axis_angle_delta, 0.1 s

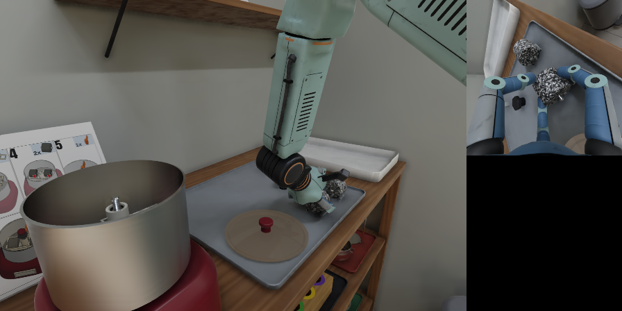R 316 -385 51, -13 -79 -60, 12 59 -80, 47, tips 0 -24 143, 32 13 146, -33 14 146. Base. Camera 166 258 385, 52 -79 -33, -84 -54 -2

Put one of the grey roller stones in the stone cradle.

position: 0.0 0.0 1.2; gripper: 3.2; thumb: 0.0 0.9 -0.4; index: -2.9 -1.0 -1.2; middle: 2.9 -1.1 -1.2
base: 0.0 0.0 0.0
